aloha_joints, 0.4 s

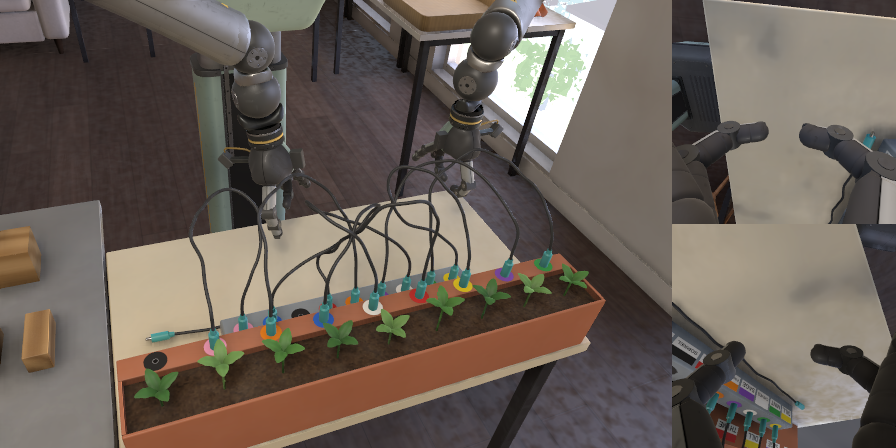R joints 103 22 -123 121 -53 -14 34, 443 -56 93, 17 14 -98, -85 52 -8, 56, tips 0 -44 143, 23 99 132, 0 29 131, -23 101 130. L joints 80 58 -93 115 -82 -10 -35, 446 292 91, 0 0 -100, 100 -1 0, 24, tips 0 22 129, 23 -102 129, 0 -20 130, -23 -102 129. Torso joints 750. Base. Camera 1162 -278 711, -70 32 -64, 37 93 7
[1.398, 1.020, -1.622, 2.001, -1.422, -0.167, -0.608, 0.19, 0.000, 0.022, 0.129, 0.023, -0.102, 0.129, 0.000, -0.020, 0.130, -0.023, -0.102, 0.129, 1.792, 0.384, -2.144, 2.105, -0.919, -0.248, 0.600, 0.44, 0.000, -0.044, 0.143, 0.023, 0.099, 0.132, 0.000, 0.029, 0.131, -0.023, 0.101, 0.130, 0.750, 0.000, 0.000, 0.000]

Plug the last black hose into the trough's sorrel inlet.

[1.417, 1.005, -1.668, 1.990, -1.402, -0.169, -0.604, 0.19, 0.000, 0.022, 0.129, 0.023, -0.102, 0.129, 0.000, -0.020, 0.130, -0.023, -0.102, 0.129, 1.825, 0.572, -2.190, 2.104, -0.989, -0.105, 0.093, 0.25, 0.000, -0.028, 0.129, 0.023, 0.103, 0.128, 0.000, 0.020, 0.131, -0.023, 0.102, 0.130, 0.751, 0.000, 0.000, -0.001]
